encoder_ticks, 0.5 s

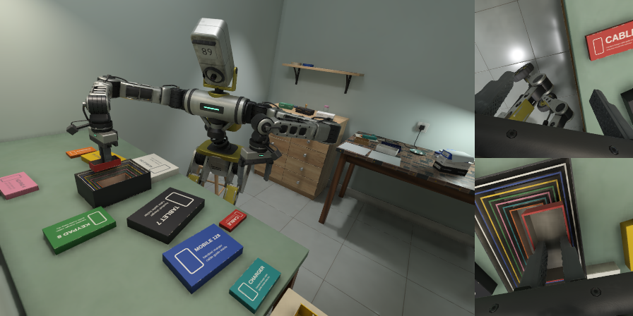R joints 102 45 -101 90 99 -87 62, 490 -235 115, 0 0 -100, -32 -95 0, 19. L joints 92 74 -84 127 95 -96 97, 337 287 117, 0 0 -100, 69 -72 0, 100. Torso joints 336. Base. Camera 1058 426 526, -87 -25 -41, -33 94 11
3212,2565,895,3076,3170,1053,2759,19,3093,2895,1091,3495,3128,958,3149,100,336,0,0,2048

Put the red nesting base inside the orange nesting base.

3208,2513,900,3078,3175,1059,2817,22,3092,2895,1090,3495,3127,959,3148,100,337,0,0,2048
